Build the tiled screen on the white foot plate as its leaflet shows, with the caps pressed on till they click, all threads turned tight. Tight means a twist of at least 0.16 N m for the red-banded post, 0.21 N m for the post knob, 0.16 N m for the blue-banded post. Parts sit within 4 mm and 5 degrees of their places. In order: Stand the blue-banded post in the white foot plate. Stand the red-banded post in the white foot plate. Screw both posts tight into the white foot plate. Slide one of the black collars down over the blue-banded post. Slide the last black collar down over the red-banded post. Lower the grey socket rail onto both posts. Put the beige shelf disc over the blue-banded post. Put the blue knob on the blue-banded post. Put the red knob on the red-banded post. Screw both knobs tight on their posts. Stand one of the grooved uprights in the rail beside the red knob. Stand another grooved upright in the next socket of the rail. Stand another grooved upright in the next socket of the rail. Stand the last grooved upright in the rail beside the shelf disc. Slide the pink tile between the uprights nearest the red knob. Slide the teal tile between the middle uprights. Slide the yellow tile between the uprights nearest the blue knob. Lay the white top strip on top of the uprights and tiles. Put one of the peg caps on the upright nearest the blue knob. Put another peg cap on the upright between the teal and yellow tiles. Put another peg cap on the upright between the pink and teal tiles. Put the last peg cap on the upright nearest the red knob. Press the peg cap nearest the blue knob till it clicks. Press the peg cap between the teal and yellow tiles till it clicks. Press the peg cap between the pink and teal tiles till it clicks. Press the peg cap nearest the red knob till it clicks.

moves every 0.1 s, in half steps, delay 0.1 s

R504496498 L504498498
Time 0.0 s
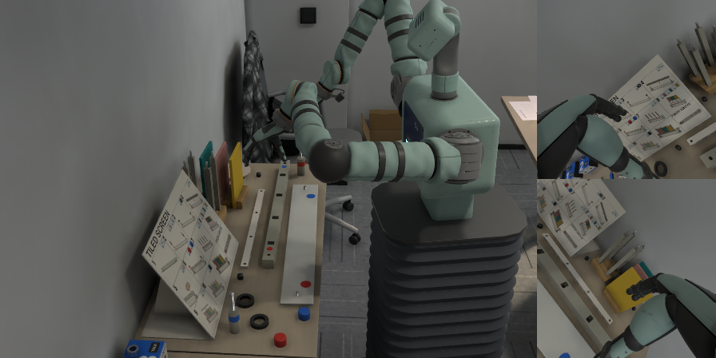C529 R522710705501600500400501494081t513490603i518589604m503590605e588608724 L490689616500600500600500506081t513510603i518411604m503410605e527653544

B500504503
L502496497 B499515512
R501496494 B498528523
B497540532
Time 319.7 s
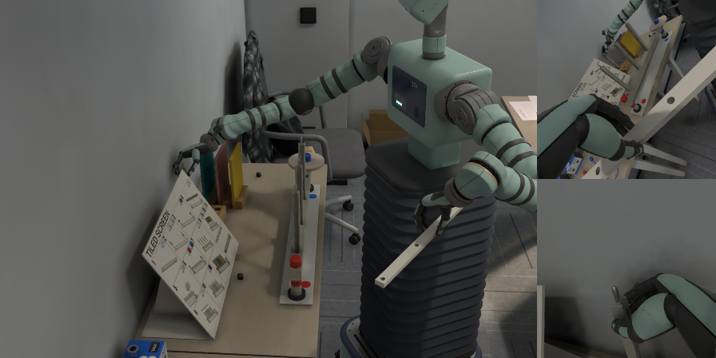C529 R427730677488553416401500515016t512530603i519558605m503560606e520703745 L584698543500600500579500439017t512473606i518444605m504443607e654690560

R503452502
R511428502499498502500
R524414503499494502500
R552424499500486500500
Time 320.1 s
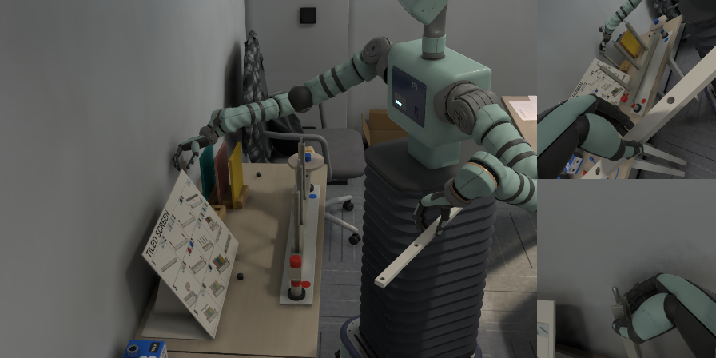C529 R427721677488553416401500515016t511531603i519558605m502560607e520701749 L584698543500600500579500439017t512473606i518444605m504443607e654690560

R579440494498478499500
R590450495498474499500
R593454494499474497500m500496500
R591454493499474497500
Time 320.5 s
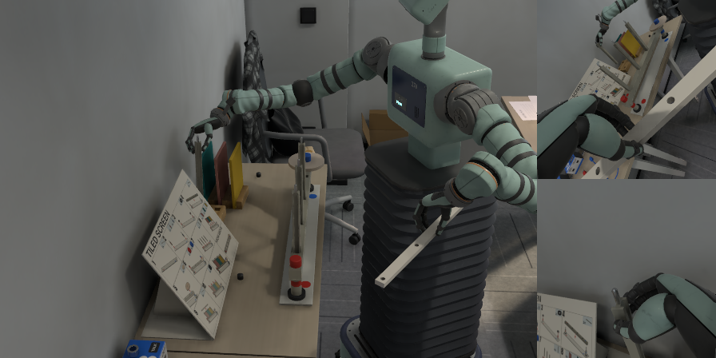C529 R442707676499553415400500501016t510531603i519558605m503560607e522700760 L584698543500600500579500439017t512473606i518444605m504443607e654690560

R591452493498474499500
R591452493498472499500t502510497
R591452493498472499500
R589454494498474499500
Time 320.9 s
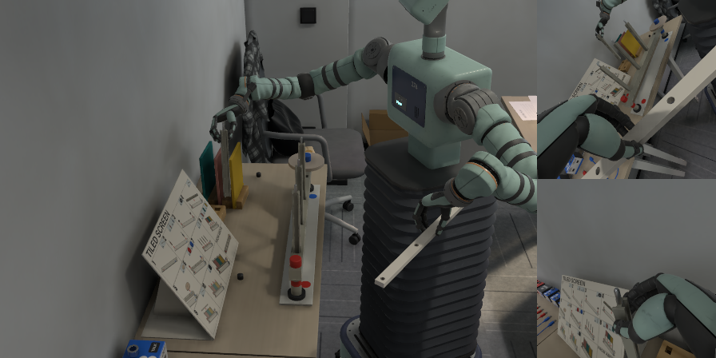C529 R463698674515553416402501483016t510531603i519558605m502560608e524698769 L584698543500600500579500439017t512473606i518444605m504443607e654690560

R583456495499476497500
R569464495499480497500
R549474497498484499500
R526484500
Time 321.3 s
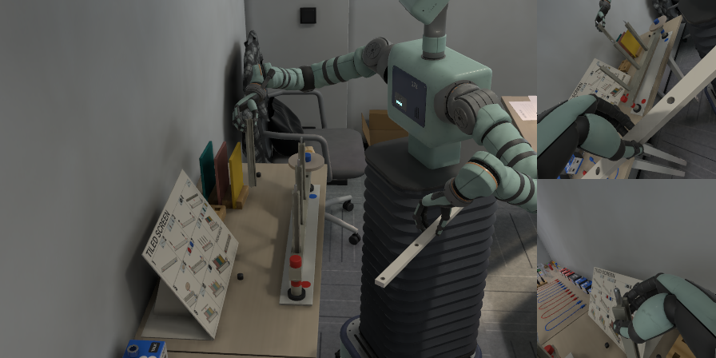C529 R481689672529552420406502467016t510531603i519558605m502560608e525694775 L584698543500600500579500439017t512473606i518444605m504443607e654690560

hold
hold
hold
B500501499
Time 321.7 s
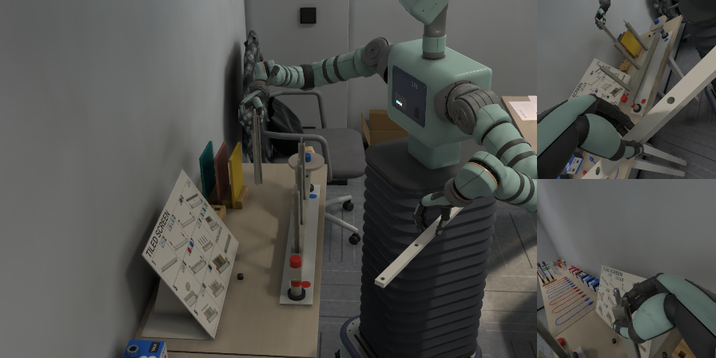C529 R484688672532552421407502463016t510531603i519558605m502560608e526693776 L584698543500600500579500439017t512473606i518444605m504443607e654690560

B497504492
B490510478
B483517462
B479523449
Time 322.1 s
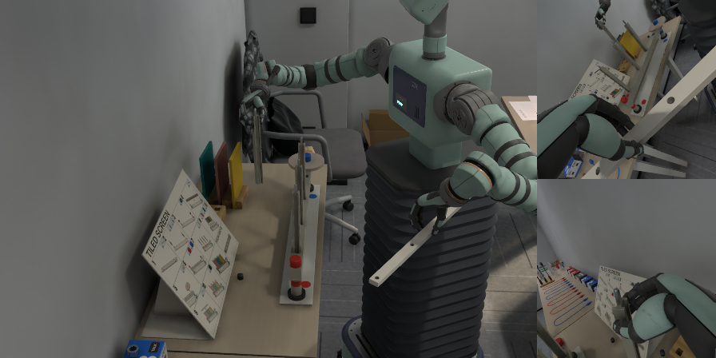C529 R485688675530552420406502466016t510531603i519558605m502560608e531693777 L581698543500600499577499437017t512473606i518444605m504443607e652690558

B475527440
B472530434
B472531431
B473530434
